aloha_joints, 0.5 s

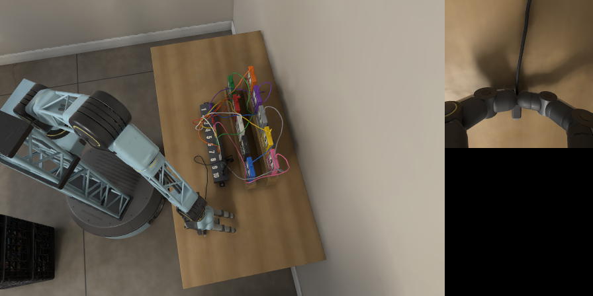R joints 95 47 -4 106 1 18 -37, -56 -678 15, -7 -15 -99, 46 -88 10, 0, tips 0 -14 157, 30 118 162, 0 8 160, -30 118 162. Torso joints 514. Base. Camera -185 -818 1420, 32 14 -94, 39 -92 0
[1.665, 0.828, -0.074, 1.845, 0.025, 0.311, -0.638, 0.00, 0.000, -0.014, 0.157, 0.030, 0.118, 0.162, 0.000, 0.008, 0.160, -0.030, 0.118, 0.162, 0.514, 0.000, 0.000, 0.000]

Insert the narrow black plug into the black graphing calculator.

[1.761, 0.780, 0.015, 1.907, 0.039, 0.225, -0.697, 0.00, 0.000, -0.012, 0.156, 0.030, 0.106, 0.170, 0.000, 0.004, 0.157, -0.030, 0.106, 0.170, 0.514, 0.000, 0.000, 0.000]
